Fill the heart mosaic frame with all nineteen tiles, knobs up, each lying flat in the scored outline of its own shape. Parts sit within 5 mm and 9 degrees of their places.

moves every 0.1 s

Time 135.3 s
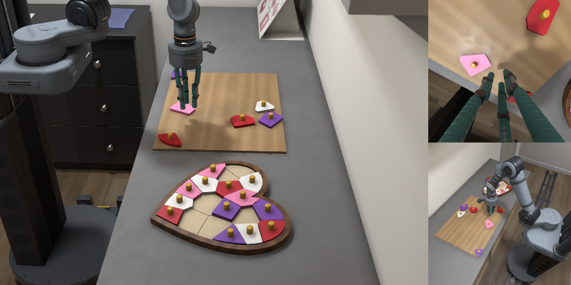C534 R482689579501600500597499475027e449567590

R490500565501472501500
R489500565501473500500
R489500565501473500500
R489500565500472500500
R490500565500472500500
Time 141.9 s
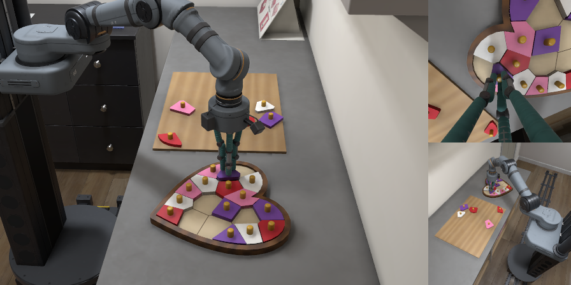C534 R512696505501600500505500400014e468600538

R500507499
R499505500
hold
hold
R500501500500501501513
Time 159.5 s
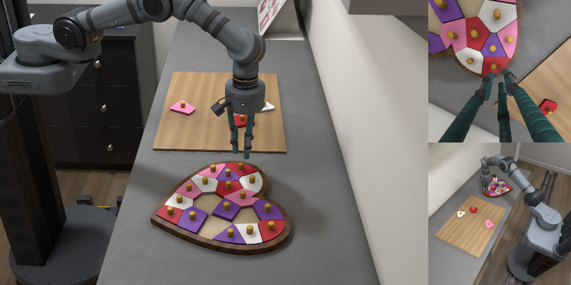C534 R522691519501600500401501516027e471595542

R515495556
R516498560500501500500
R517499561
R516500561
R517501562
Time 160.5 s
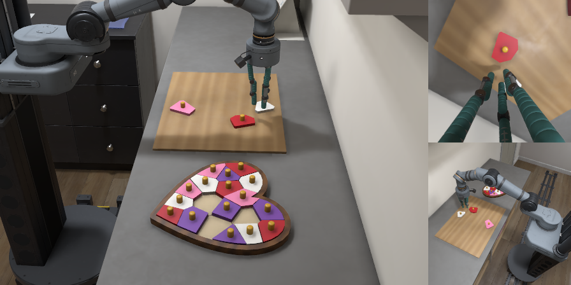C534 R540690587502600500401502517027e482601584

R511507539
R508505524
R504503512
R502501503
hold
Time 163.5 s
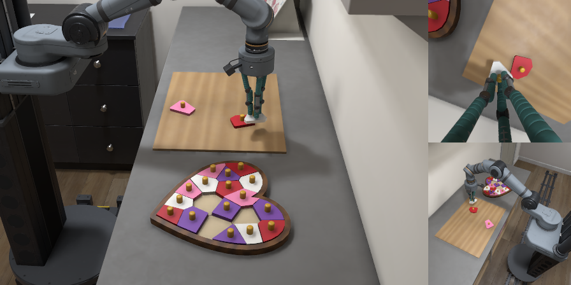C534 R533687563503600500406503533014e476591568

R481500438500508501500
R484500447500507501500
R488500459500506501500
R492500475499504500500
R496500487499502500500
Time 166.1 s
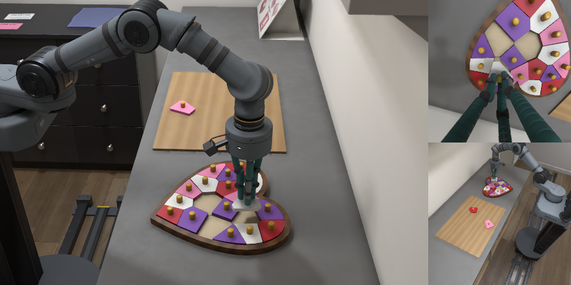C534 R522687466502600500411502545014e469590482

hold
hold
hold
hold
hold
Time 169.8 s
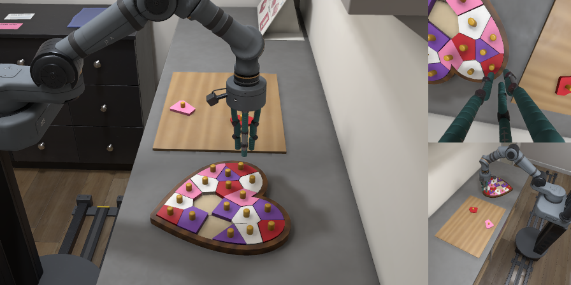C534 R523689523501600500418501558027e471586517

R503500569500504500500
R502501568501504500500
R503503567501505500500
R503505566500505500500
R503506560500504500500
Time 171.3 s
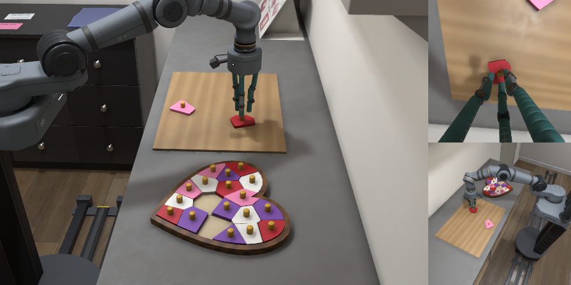C534 R524693577500600500426500568027e472605553

R501513500
R501513501500500500481
R500510500
R500505500
R500502500
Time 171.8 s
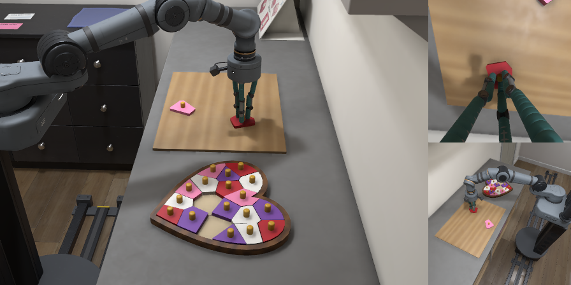C534 R524699577500600500426500568015e473607554

hold
hold
hold
hold
R500495500
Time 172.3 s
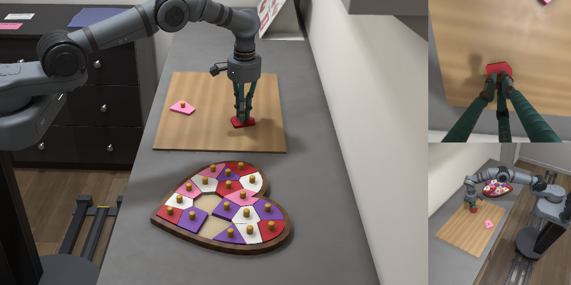C534 R524699577501600500426500568014e473607554

R500489500
R499483496
R497480491500498500500
R494480480500495500500
R491483468500493501500
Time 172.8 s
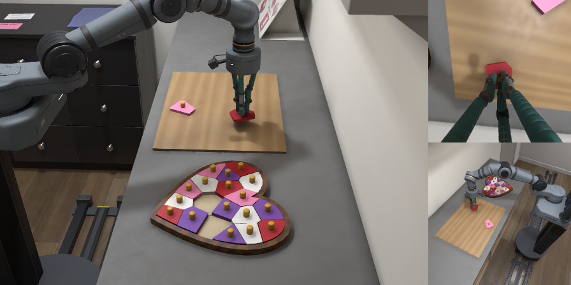C534 R524691574501600500425501566014e471598550

R487488455500491501500
R484493446500488501500
R483497441500487501500
R482499440500487501500
R482500440499487501500
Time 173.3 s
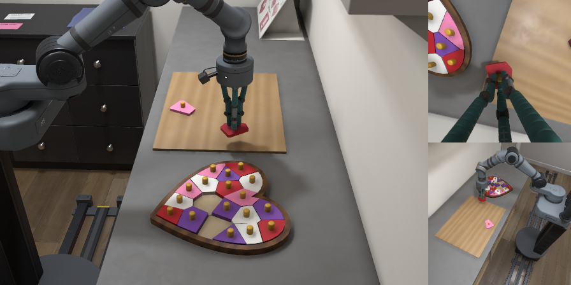C534 R516687544501600501412501547014e467582530

R482500439499487501500
R482500440499487501500
R483500440499487501500
R483500440500487501500
R483500440500487501500
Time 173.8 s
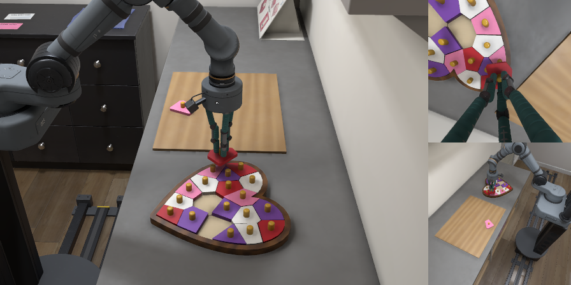C534 R507687510501600500403501523014e462575507

R483501441499487500500
R483503444499487500500
R486506452499489500500
R490509462500491501500
R494511477500495501500
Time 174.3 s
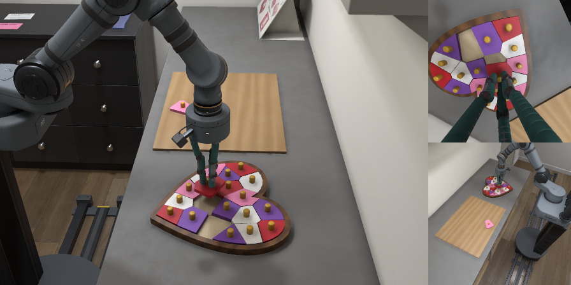C534 R499689482501600500400500501014e458574489

R497511488499498500500
R498509495
R499506499
R500503500500500500500
hold
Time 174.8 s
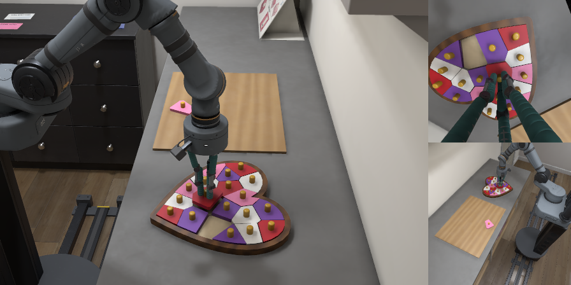C534 R498694479500600500400500500014e459576486

hold
R500500501
hold
R501503501500499500500
R501506500501498500500
R501508500
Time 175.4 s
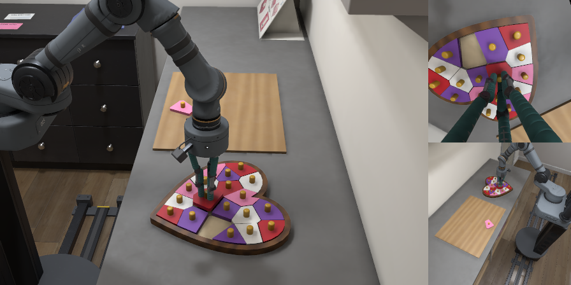C534 R499695479500600500400500498014e460577486

R501509500
R500508500
R500505500
hold
hold
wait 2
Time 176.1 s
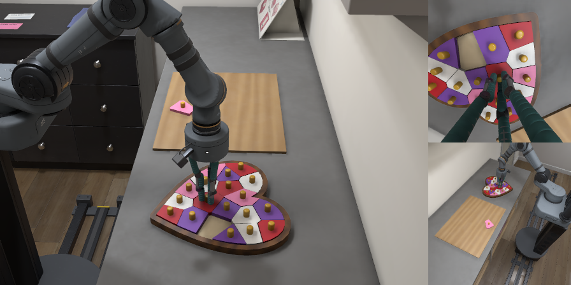C534 R499698479501600500400501498014e461579486

R500501500500500500513
hold
hold
hold
hold
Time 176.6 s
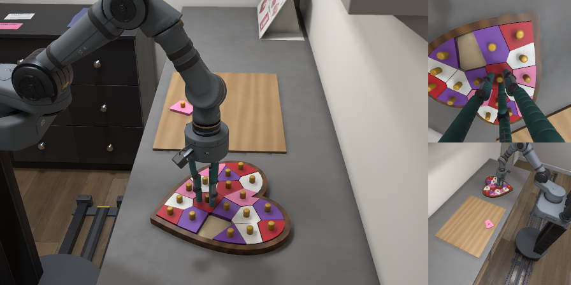C534 R499698479501600500400501498027e461579486

hold
R500497500
R500494500
R499489502
R499485506
R497485515
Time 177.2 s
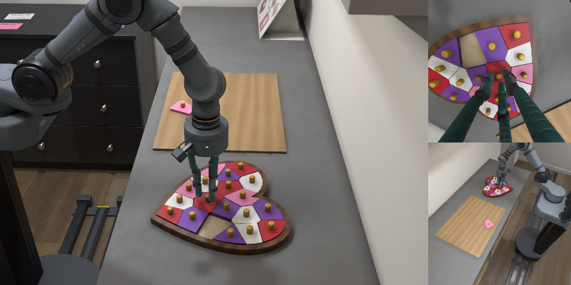C534 R499695480501600500400501498027e459576487

R495486528
R493489542
R491493554
R490497560
R489499563
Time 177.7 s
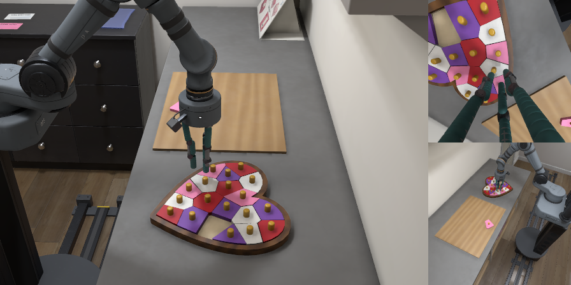C534 R494689504501600500400501498027e456570503

R489500564
R489500565
R489500564
R489500564
R488500565
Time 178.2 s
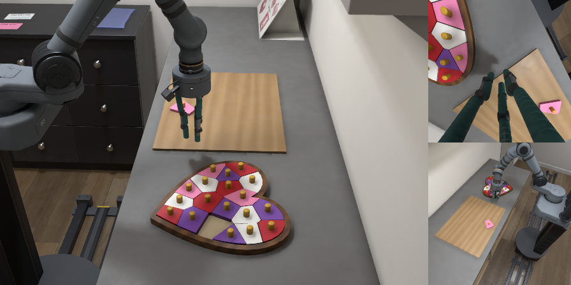C534 R487689540501600500400501498027e453569526

R489500565
R489501565
R489502564
R490503563
R489504562
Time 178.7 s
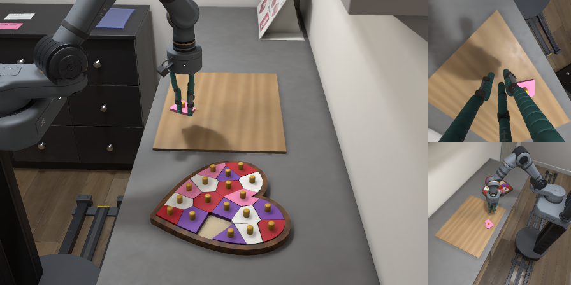C534 R481689572500600500400500498027e449573550

R490505556
R492506547
R495506533
R498504518
R499502508
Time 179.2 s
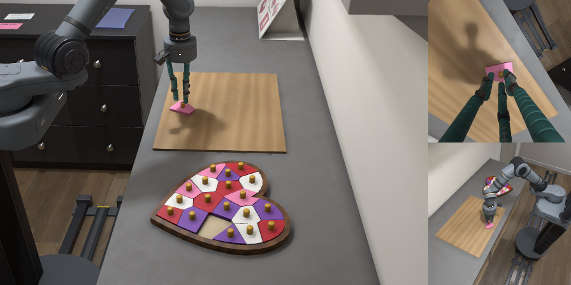C534 R476693597500600500400500498027e447579566

hold
hold
R500500500500500500500
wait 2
R501505500
R501511500
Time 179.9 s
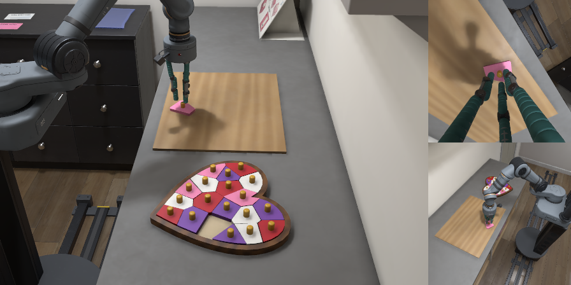C534 R476693598500600500400500498027e447579566

R501514500
R500514500500500500481
R500510500
R500505500
hold
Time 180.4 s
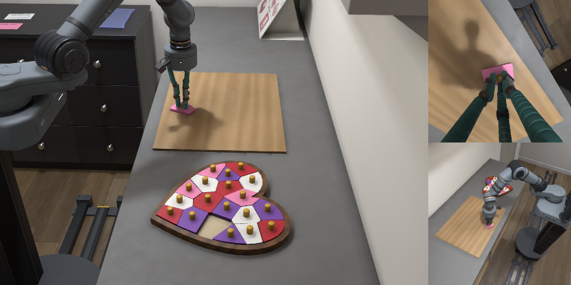C534 R477699598500600500400500498015e449583568

R500501500
hold
hold
R500496500
R500489500
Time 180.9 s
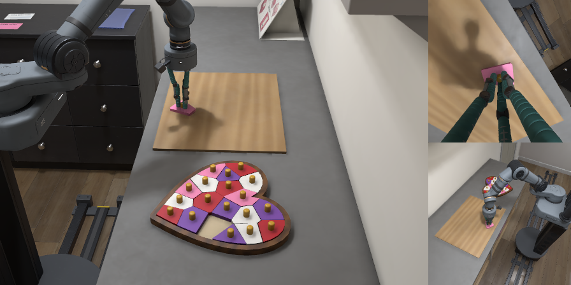C534 R477699598500600500400500498014e449582568

R501482497500501500500
R501479491500503500500
R504480479500506500500
R506483467500510500500
R508488454500513501500
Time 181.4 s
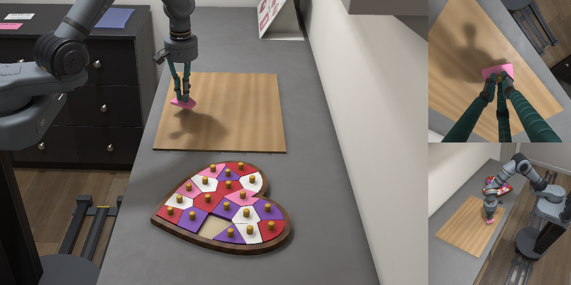C534 R478690592501600501400501505014e447575559

R509493445499516501500
R510497440499518500500
R510499439500519500500
R510500439500519500500
R511500439499518501500
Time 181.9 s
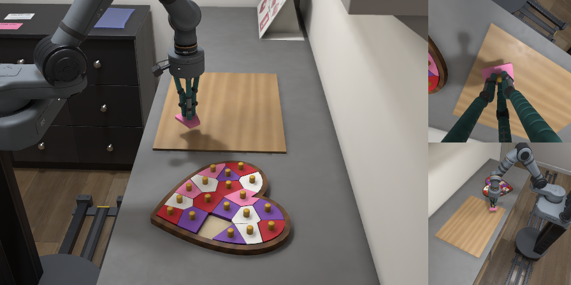C534 R484687557501600501408500540014e450569538

R511500439499518501500
R510500438499519500500
R510500439499519499500
R510500439499518500500
R511500439500518500500
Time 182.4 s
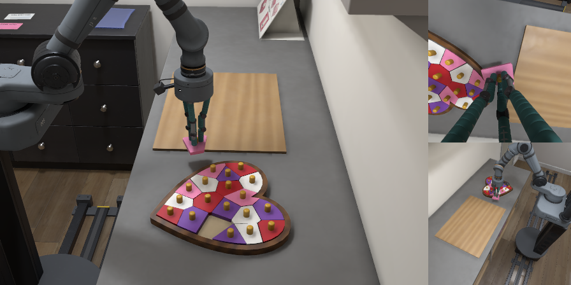C534 R490687523500600500428500569014e454568516

R511500438500519500500
R511500438499519500500
R510500439499518500500
R511500439499518500500
R511500439499518500500
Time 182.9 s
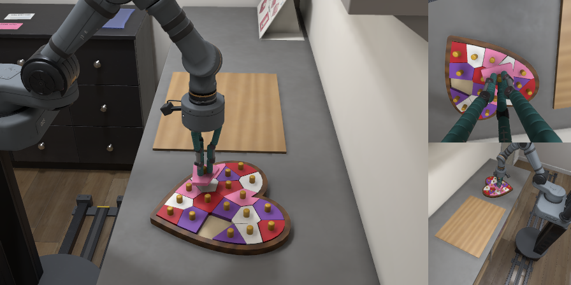C534 R497687490500600500456500590014e456571495

R511501440499518499500
R510503442499517499500
R508506451499515499500
R507509462499512499500
R505511476499507500500
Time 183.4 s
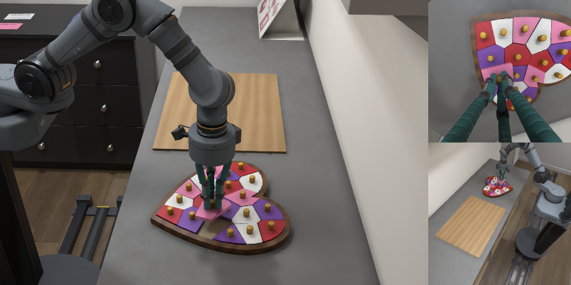C534 R502689461500600500485500599014e459579478

R503511488500504500500
R501509496
R500506499
R500503500
hold
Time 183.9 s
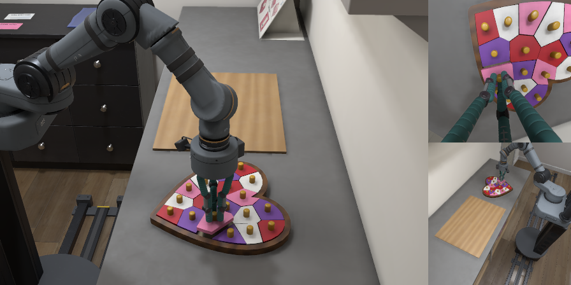C534 R503694458500600500488500599014e461582475

hold
hold
R499503500
R499507500
R499509500500500499500
R500509500
